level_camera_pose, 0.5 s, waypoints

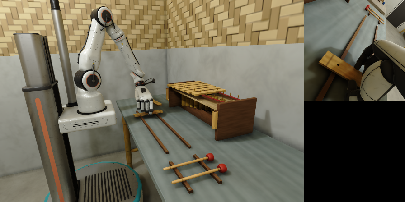R -45 423 1096, 0 100 1, 31 1 -95, 18, tips 24 39 155, 25 94 156, 9 62 97, -14 57 86, -30 57 78. Base. Camera 434, -1 29 96, 100 4 0
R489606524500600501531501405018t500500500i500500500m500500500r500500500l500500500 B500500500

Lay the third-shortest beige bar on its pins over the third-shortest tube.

R489602524500600500532501405003t502522491i503479490m500501493r499502494l500502496
